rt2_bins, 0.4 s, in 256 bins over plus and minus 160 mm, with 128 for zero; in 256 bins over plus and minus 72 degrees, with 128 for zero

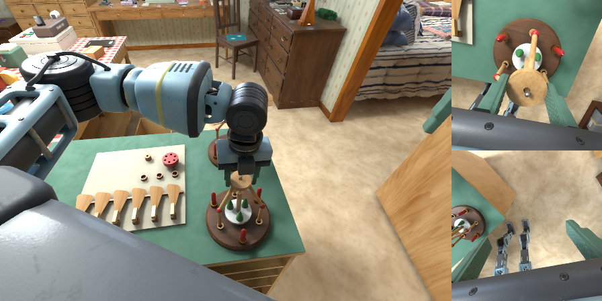R 491 -234 407, 0 0 -100, 0 -100 0, 110. L 422 113 199, 1 1 -100, 47 -88 -1, 53. Base. Camera 124 30 616, 65 26 -71, 38 -93 0

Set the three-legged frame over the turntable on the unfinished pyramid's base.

0 128 128 128 128 128 128 0 128 128 117 128 128 128 156 128 128 128
